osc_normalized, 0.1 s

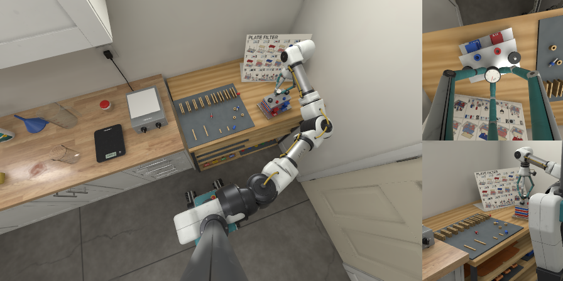R 526 -664 141, 0 0 -100, 65 76 0, 33, tips 0 -23 199, 20 12 199, -20 12 199. Base. Camera 72 -33 973, 33 -12 -93, -36 -93 -1

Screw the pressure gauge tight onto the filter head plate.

[0.000, 0.000, 0.000, 0.001, 0.000, -0.311, 0.79, 0.000, 0.000, 0.000, 0.000, 0.000, 0.000, 0.000, 0.000, 0.000, 0.000, 0.000, 0.000]
